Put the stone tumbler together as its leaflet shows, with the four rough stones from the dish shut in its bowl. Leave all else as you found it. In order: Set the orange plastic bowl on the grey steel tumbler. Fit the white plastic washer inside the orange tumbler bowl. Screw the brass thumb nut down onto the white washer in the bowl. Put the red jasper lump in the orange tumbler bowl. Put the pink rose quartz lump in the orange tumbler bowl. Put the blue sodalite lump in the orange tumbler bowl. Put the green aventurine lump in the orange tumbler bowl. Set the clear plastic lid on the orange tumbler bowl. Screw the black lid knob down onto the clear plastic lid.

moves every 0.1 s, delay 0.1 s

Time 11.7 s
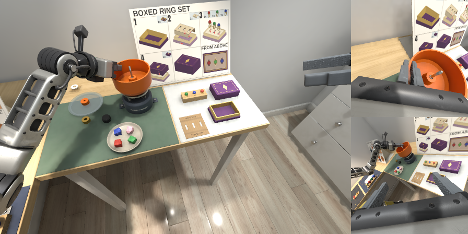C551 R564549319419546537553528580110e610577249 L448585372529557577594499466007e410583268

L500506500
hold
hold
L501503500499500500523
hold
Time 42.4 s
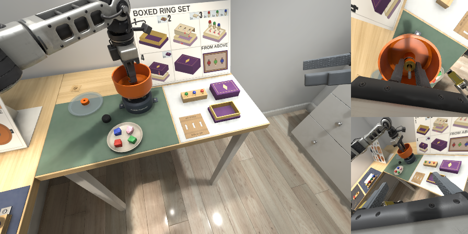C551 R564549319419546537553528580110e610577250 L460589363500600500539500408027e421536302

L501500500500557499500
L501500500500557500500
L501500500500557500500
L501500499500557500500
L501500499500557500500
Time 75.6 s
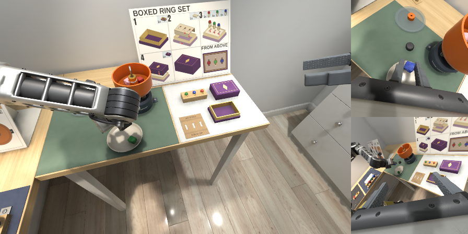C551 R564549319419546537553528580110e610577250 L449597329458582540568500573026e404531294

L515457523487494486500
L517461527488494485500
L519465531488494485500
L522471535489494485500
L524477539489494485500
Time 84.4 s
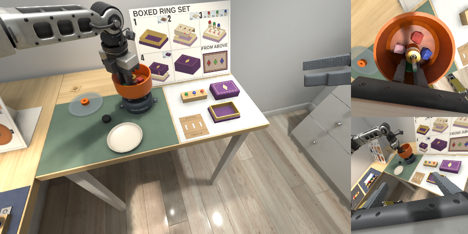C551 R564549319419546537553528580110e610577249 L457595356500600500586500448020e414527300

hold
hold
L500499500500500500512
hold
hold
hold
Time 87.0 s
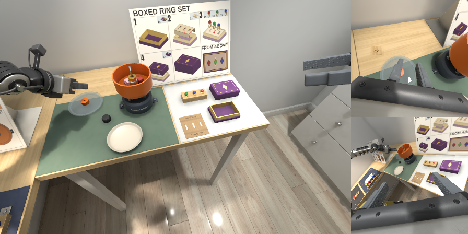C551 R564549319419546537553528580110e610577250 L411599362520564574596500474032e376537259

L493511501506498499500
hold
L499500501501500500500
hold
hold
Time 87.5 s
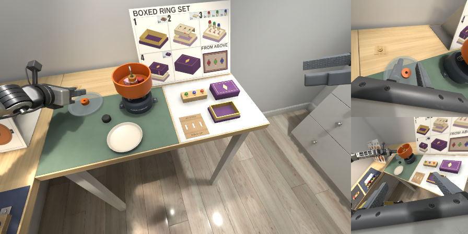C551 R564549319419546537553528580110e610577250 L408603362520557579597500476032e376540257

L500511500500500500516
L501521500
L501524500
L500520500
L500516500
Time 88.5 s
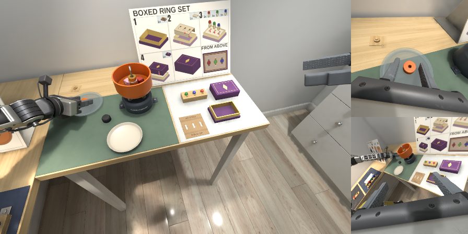C551 R564549319419546537553528580110e610577250 L408616362520557580597500476048e378549259

L500500500500500500460
L500499500500500500460
L500499500500500500466
hold
L500498500
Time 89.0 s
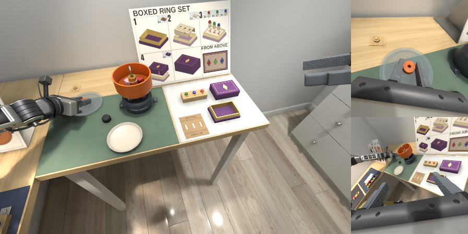C551 R564549319419546537553528580110e610577250 L408616362520557579597500476029e378548259

L500488500
L501475500500501500500
L504461500500503500500
L507453500500505500500
L512449500500505500500
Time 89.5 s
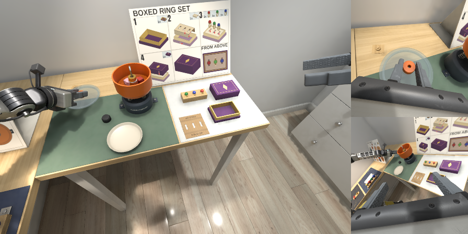C551 R564549319419546537553528580110e610577250 L409603362522557579596500473029e376541258

L517450500500505500500
L524452500500505500500
L529455501500506499500
L535458502500506499500
L540463502500505500500
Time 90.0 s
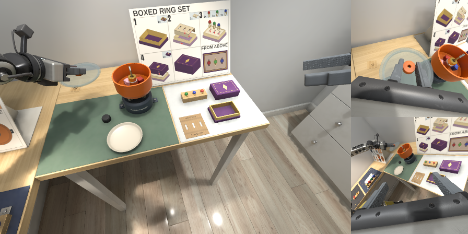C551 R564549319419546537553528580110e610577250 L423576363531557576593500463029e375530257

L545469501500505500500
L547474502500505500500e509492522
L550481502500505500500e513492525
L552487502500505500500e515495528
L551498501500505500500e517500528
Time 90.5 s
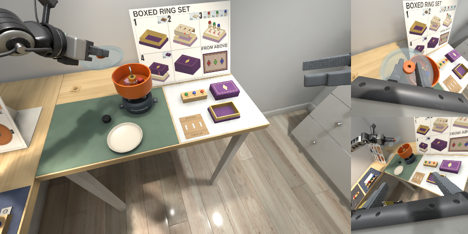C551 R564549319419546537553528580110e609577249 L445564364537558573589500455029e379527267

L545506501501505499500e517503526
L529514501
L512516500500502500500
L502511499
hold
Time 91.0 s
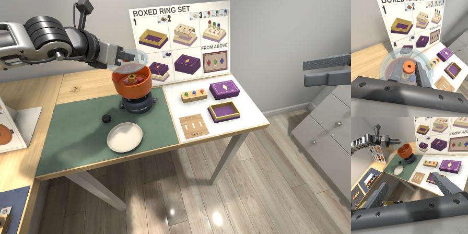C551 R564549319419546537553528580110e610577249 L461569365541557571586500450029e386529277

L500500500
hold
L500501500
L501506500
L501510501
L500512501
L500512500
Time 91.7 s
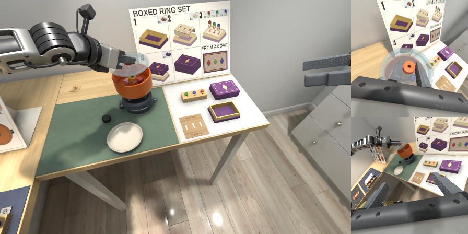C551 R564549319419546537553528580110e610577249 L462572365541557571586500450029e386531278

L500515500
L500516500
L500516500
L500513500
L500507500
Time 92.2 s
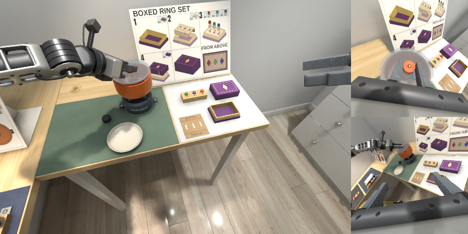C551 R564549319419546537553528580110e610577250 L462579365541557571586500450029e387535278

hold
hold
L500502500500500500515
hold
L500501500
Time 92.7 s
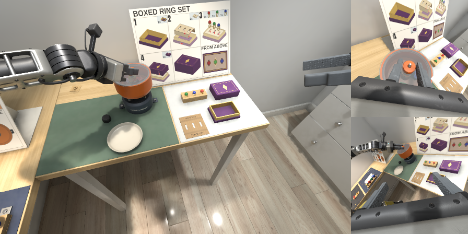C551 R564549319419546537553528580110e609577250 L462581365541557571586500450044e387536278

hold
L499493500499499500500
L499481500498499501500e499485501
L495472497495497503500
L487472491490495506500
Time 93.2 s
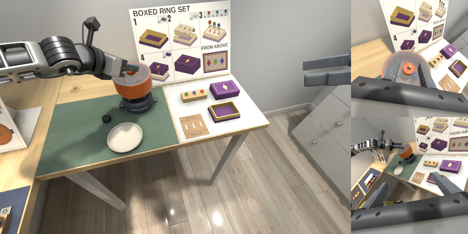C551 R564549319419546537553528580110e610577249 L461574364539560570588500452044e386531278

L478480484486493507500
L472490479485492507500
L471501478485492507500
L471512479484492507500
L474522480484493507500
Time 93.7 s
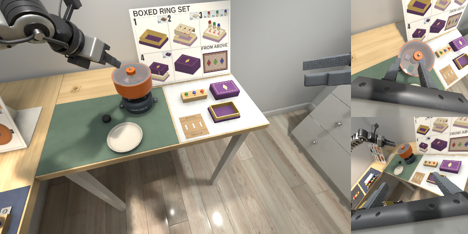C551 R564549319419546537553528580110e610577250 L449570355523579557593500463044e384524275

L477528482484492506500
L481532484484492505500e503500504
L484535487484492505500
L487535489484492505500
L490536490483492504500
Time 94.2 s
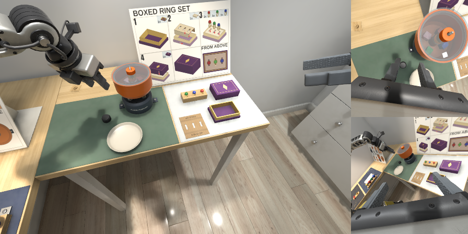C551 R564549319419546537553528580110e610577250 L438586346508594533597500477044e384524275

L492536491484492503500
L493537491484493503500
L495531493486494502500
L497522496490495502500
L498515498494496501500
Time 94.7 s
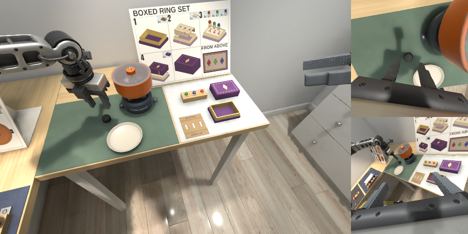C551 R564549319419546537553528580110e610577250 L434605342500600505600500491044e391530284

L499511498496498500500
L500506499497499500500
hold
L500500500
hold
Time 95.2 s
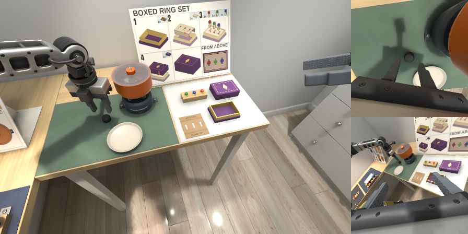C551 R564549319419546537553528580110e610577250 L434608341500600500600500493044e393532286

hold
L499511500
L499521499
L500524499
L500520500
L500517500
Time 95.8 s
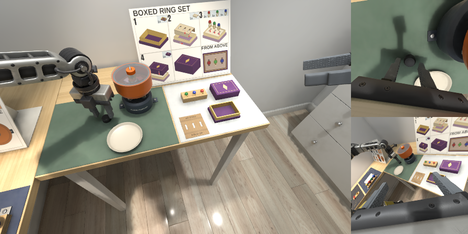C551 R564549319419546537553528580110e610577250 L434615341500600500600500493044e394535286

L500514500e503503502
L500508500
hold
hold
hold
L500499500500500500460
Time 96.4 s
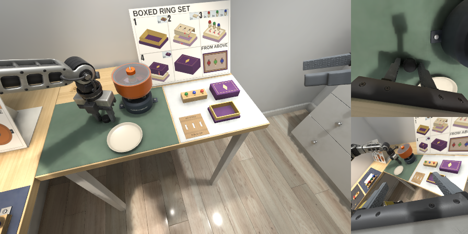C551 R564549319419546537553528580110e610577250 L434620341500600500600500493044e395537287

L500499500500500500460
L500500501500500500464
hold
L500495499500499500500
L500485495500498500500
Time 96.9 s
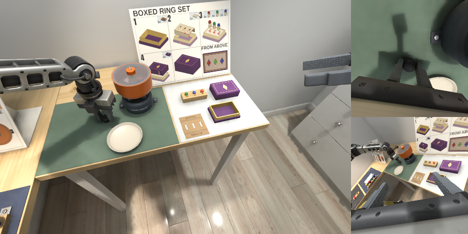C551 R564549319419546537553528580110e610577250 L434620341500600500600500493031e395537287

L502474491500494500500
L505465485500488500500
L509459485500484500500
L513456490499482500500
L516455497499482500500
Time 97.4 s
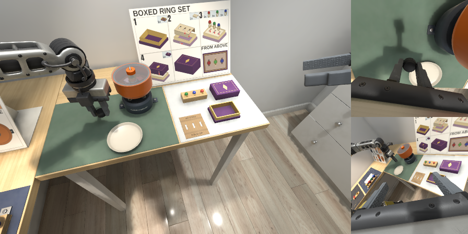C551 R564549319419546537553528580110e610577250 L437601335500600500599500516031e390529283

L519456503499482500500e509479508
L521457508500482500500e514479512
L522459513500482500500
L523461518500482500500
L523464522500482500500
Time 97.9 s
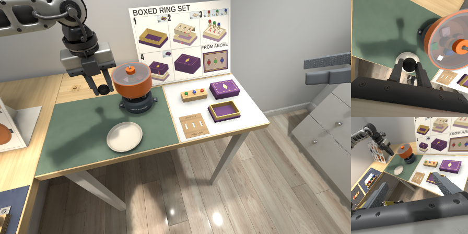C551 R564548319419546537553528580110e610577250 L447580339500600500590500544031e395520287

L523468526500482500500
L524474531500482500500
L521485536500482500500
L517499539500483500500
L511510533501487500500
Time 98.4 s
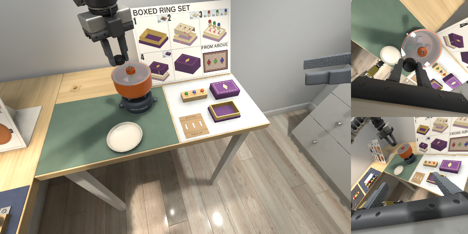C551 R564548319419546537553528580110e610577250 L458567355500600499570501571031e412514298

L505515520501492500500
L500513509501496500500
L499507503
hold
hold
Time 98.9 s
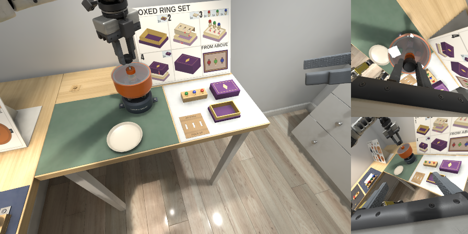C551 R564548319419546537553528580110e610577250 L461572363500600500562500579031e421517302

hold
L499504500
L499509500
L499511500
L500510500
L500509500
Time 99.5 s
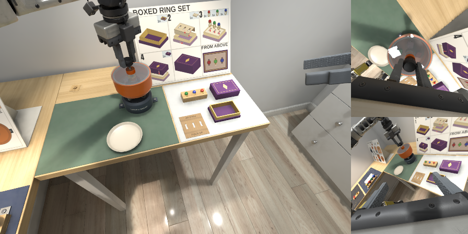C551 R564548319419546537553528580110e610577250 L460575363500600500562500579031e421519302

L500508500
L499507500
hold
hold
L499501500500522500500
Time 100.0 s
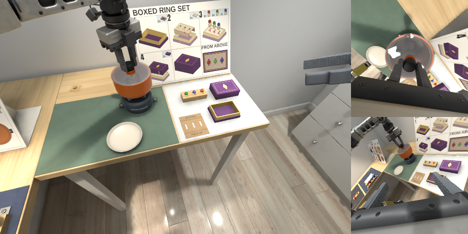C551 R564548319419546537553528580110e610577250 L460578363500600500562500578031e421520302

L499501500500545500500
L499501500500555500500
L499501500500555500500
L499502500500556500500
L499502501500556500500
